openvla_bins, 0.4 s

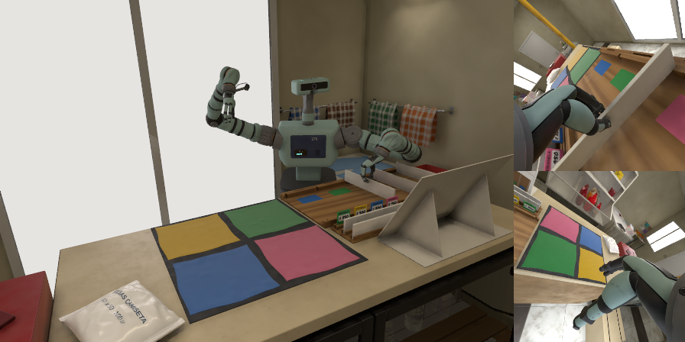R -114 -230 1516, 5 95 31, -15 31 -94, 81, tips 13 -10 103, 18 89 104, 3 90 105. L 483 38 1508, 2 95 30, 93 -12 34, 4, tips 12 -30 104, 18 -47 105, 3 -46 105. Base. Camera 589, -5 -95 -31

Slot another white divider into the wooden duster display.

128 128 128 128 128 128 255 128 128 128 128 128 128 128 128 128 129 130 128 128 128 128 0 128 128 128 128 128 128 128 128 128 128 128 128
